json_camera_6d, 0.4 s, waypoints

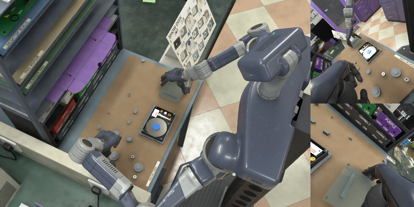R 87 -76 1706, -3 48 88, -90 -39 18, 96, tips 15 -14 122, 21 104 125, 4 101 125, -12 101 122, -28 93 108. L -171 185 1399, -2 48 87, -58 71 -41, 10, tips 17 -29 106, 18 -65 107, 6 -43 74, -10 -40 66, -21 -39 60. Base. Camera 2359, 3 -48 -88
{"right": {"position": [0.087, -0.076, 1.706], "rotation": [-0.427, 0.786, -0.448, -0.904, -0.387, 0.182], "gripper": 0.096, "thumb": [0.015, -0.014, 0.122], "index": [0.021, 0.104, 0.125], "middle": [0.004, 0.101, 0.125], "ring": [-0.012, 0.101, 0.122], "little": [-0.028, 0.093, 0.108]}, "left": {"position": [-0.171, 0.185, 1.399], "rotation": [0.814, 0.517, -0.265, -0.581, 0.705, -0.407], "gripper": 0.010, "thumb": [0.017, -0.029, 0.106], "index": [0.018, -0.065, 0.107], "middle": [0.006, -0.043, 0.074], "ring": [-0.010, -0.040, 0.066], "little": [-0.021, -0.039, 0.060]}, "base": [0.000, 0.000, 0.000]}

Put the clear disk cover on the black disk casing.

{"right": {"position": [0.087, -0.076, 1.706], "rotation": [-0.427, 0.785, -0.448, -0.904, -0.387, 0.182], "gripper": 0.085, "thumb": [0.015, -0.006, 0.125], "index": [0.021, 0.099, 0.126], "middle": [0.004, 0.100, 0.125], "ring": [-0.012, 0.101, 0.122], "little": [-0.028, 0.096, 0.106]}, "left": {"position": [-0.170, 0.184, 1.399], "rotation": [0.815, 0.519, -0.259, -0.579, 0.706, -0.407], "gripper": 0.010, "thumb": [0.017, -0.029, 0.106], "index": [0.017, -0.064, 0.107], "middle": [0.006, -0.043, 0.074], "ring": [-0.010, -0.040, 0.066], "little": [-0.021, -0.039, 0.059]}, "base": [0.000, 0.000, 0.001]}
